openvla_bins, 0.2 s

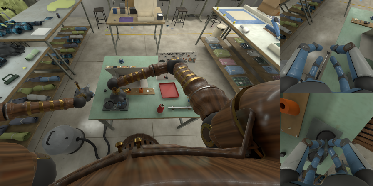R -177 88 867, 0 52 86, -29 82 -49, 24, tips 0 -22 179, 22 0 179, 0 22 179, -22 0 179. L -496 -20 867, -34 -28 90, 45 -89 -11, 44, tips 0 32 179, 32 0 179, 0 -32 179, -32 0 179. Base. Head -11 58. Camera 869, 0 -52 -85

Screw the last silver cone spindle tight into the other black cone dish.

128 128 128 128 88 65 30 128 128 128 127 128 128 128 127 128 129 128 128 128 128 128 128 128 128 58 128 128 128 128 128 128 128 128 128 128 128 128 128 128 128 128 128
